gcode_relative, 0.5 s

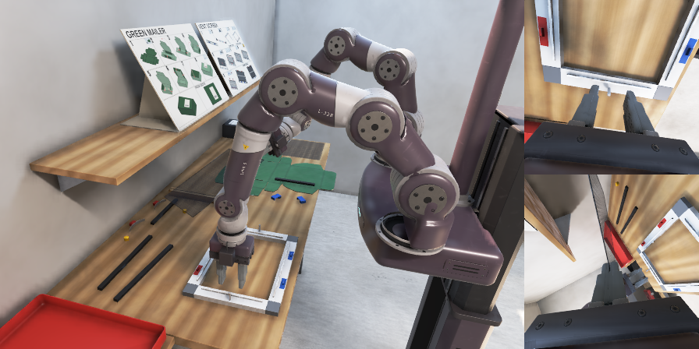R 480 -140 253, 52 76 -39, -36 -21 -91, 0. L 429 194 72, -1 0 -100, -100 -1 1, 40. Base. Camera 220 820 681, 20 -88 -44, -97 -25 4

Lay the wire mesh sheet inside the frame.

T1 G91 G1 X-26.5 Y5.7 Z-10.7 A-8.8 B-5.3 C12.1 S0.0
